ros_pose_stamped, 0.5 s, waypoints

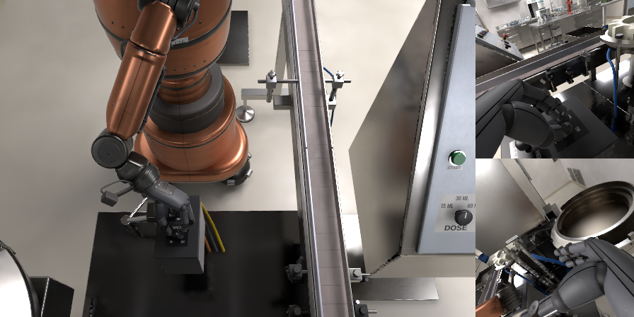R 430 -278 1288, 38 90 -24, 86 -43 -28, 81, tips 13 -10 103, 18 89 104, 3 90 105, -11 90 102. L 682 69 1005, 59 3 -81, -7 -99 -8, 11, tips 13 -27 104, 20 -51 106, 6 -50 105, -9 -34 51. Camera 934 195 1842, -45 1 -89, 1 100 0
right_pose: {position: {x: 0.4303, y: -0.2784, z: 1.2876}, orientation: {x: -0.711, y: -0.336, z: -0.459, w: 0.414}}
right_gripper: {position: 0.0806}
right_thumb: {thumb_x: 0.0125, thumb_y: -0.0103, thumb_z: 0.1033}
right_index: {index_x: 0.0178, index_y: 0.0890, index_z: 0.1043}
right_middle: {middle_x: 0.0033, middle_y: 0.0896, middle_z: 0.1053}
right_ring: {ring_x: -0.0106, ring_y: 0.0899, ring_z: 0.1022}
left_pose: {position: {x: 0.6817, y: 0.0692, z: 1.0047}, orientation: {x: -0.950, y: 0.044, z: -0.307, w: 0.029}}
left_gripper: {position: 0.0111}
left_thumb: {thumb_x: 0.0127, thumb_y: -0.0270, thumb_z: 0.1038}
left_index: {index_x: 0.0198, index_y: -0.0510, index_z: 0.1055}
left_middle: {middle_x: 0.0056, middle_y: -0.0504, middle_z: 0.1054}
left_ring: {ring_x: -0.0086, ring_y: -0.0339, ring_z: 0.0515}

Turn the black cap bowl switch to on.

right_pose: {position: {x: 0.4298, y: -0.2784, z: 1.2882}, orientation: {x: -0.711, y: -0.336, z: -0.459, w: 0.413}}
left_pose: {position: {x: 0.6826, y: 0.0696, z: 1.0053}, orientation: {x: -0.933, y: 0.186, z: -0.307, w: -0.019}}
left_gripper: {position: 0.0000}
left_thumb: {thumb_x: 0.0135, thumb_y: -0.0379, thumb_z: 0.1003}
left_index: {index_x: 0.0183, index_y: -0.0428, index_z: 0.1027}
left_middle: {middle_x: 0.0052, middle_y: -0.0435, middle_z: 0.1021}
left_ring: {ring_x: -0.0087, ring_y: -0.0349, ring_z: 0.0484}
